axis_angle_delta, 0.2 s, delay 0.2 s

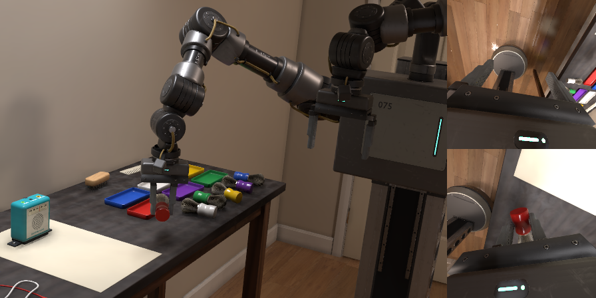R 512 -476 83, 0 0 -100, 59 -81 0, 32. L 449 -85 301, 0 0 -100, 0 -100 0, 110. Camera 1731 254 622, -87 -42 -26, -45 89 9

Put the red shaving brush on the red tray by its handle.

right position: -5.4 -5.7 0.7; rotation: 0.01 0.01 -1.00 16.2; gripper: 0.0
left position: 0.0 -0.1 0.0; rotation: 0.62 -0.78 -0.04 0.1
